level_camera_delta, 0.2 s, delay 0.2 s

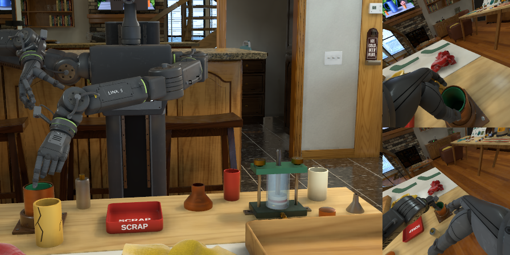R -386 157 1304, 73 62 -29, -57 31 -76, 81, tips 13 -10 103, 18 89 104, 3 90 105, -11 90 102, -24 88 86. L -358 332 1108, -33 94 -2, -6 0 100, 41, tips 12 -2 105, 13 -74 106, 5 -38 53, -8 -35 47, -18 -35 43. Base. Camera 447, 0 19 98, 100 1 0

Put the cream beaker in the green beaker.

R500500500 L574473531497486504507t500504500i500493500m500501506r500501506l500502504 B500500500
